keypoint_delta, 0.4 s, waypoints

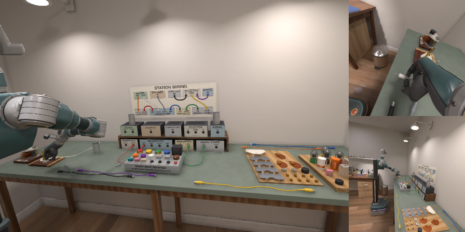R -843 465 986, -9 95 -30, -94 2 34, 0, tips 17 36 106, 19 56 108, 7 45 62, -9 42 56, -22 41 50. Base. Camera 529, -1 21 98, 100 6 0

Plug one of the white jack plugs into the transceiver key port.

R536407474490499500493500506t503522486i505479484m500500500r499502500l500501500 B500500500
